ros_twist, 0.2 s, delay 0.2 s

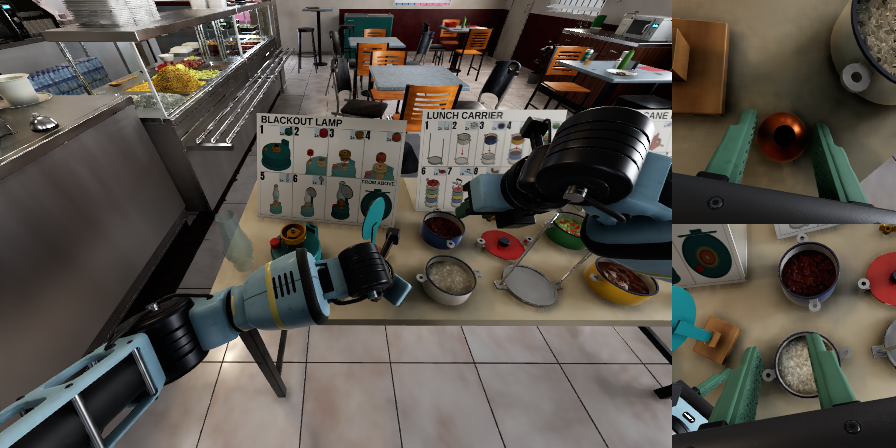R 511 -248 1075, 57 0 -82, 1 -100 1, 37. L 498 -131 867, 41 -41 -81, -71 -70 0, 44. Base. Head 0 43. Camera 171 0 1368, 73 0 -69, 0 -100 0

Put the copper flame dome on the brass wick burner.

right_twist: {linear: {x: 0.000, y: 0.000, z: 0.000}, angular: {x: 0.00, y: 0.00, z: 0.00}}
right_gripper: {position: 0.037}
left_twist: {linear: {x: 0.000, y: 0.000, z: 0.027}, angular: {x: 0.00, y: 0.00, z: 0.00}}
left_gripper: {position: 0.028}
cmd_vel: {linear: {x: 0.000, y: 0.000}, angular: {z: 0.00}}
head: {pan: 0.00, tilt: 0.00}
